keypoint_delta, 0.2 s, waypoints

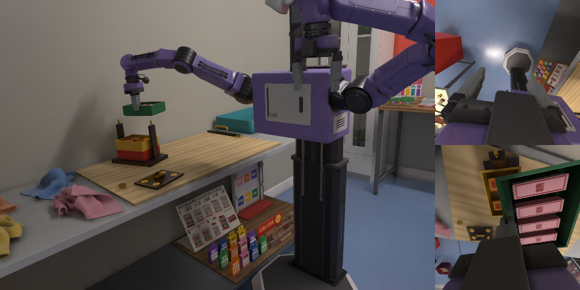R -415 224 1532, 1 100 0, 36 0 93, 4. L 250 100 828, 0 100 0, -70 0 72, 94. Base. Camera 510, -2 28 96, 100 8 0

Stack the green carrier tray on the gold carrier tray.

R478500474500500505500500495 L501501500 B501500500
